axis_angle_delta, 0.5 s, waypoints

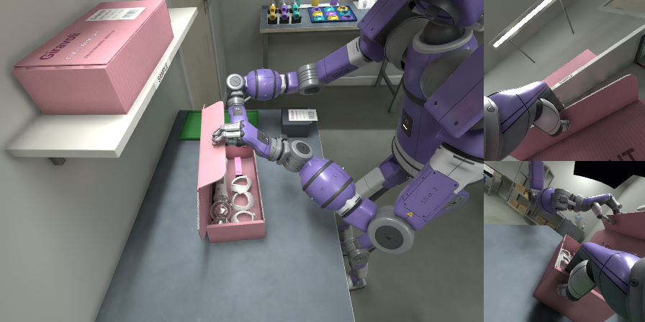R 504 -172 879, 0 34 -94, 0 94 34, 4, tips 15 33 124, 16 59 125, 6 45 63, -10 42 56. L 576 13 1074, 96 -14 -24, -25 -1 -97, 6, tips 15 -39 124, 18 -59 125, 4 -60 125, -14 -60 122. Base. Camera 523 555 1552, 0 -69 -73, -100 7 -6

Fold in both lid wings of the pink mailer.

right position: 0.0 -0.5 1.4; gripper: 1.5; thumb: 0.0 -0.8 0.1; index: -0.1 0.9 0.0; middle: 0.0 -0.1 0.9; ring: 0.0 -0.2 0.9
left position: -2.3 0.0 2.6; rotation: -0.01 1.00 0.01 8.1; gripper: 3.3; thumb: 0.1 1.6 0.1; index: 0.2 -1.1 0.0; middle: 0.0 -1.1 0.1; ring: 0.1 -1.1 0.0
base: 0.0 0.0 0.0
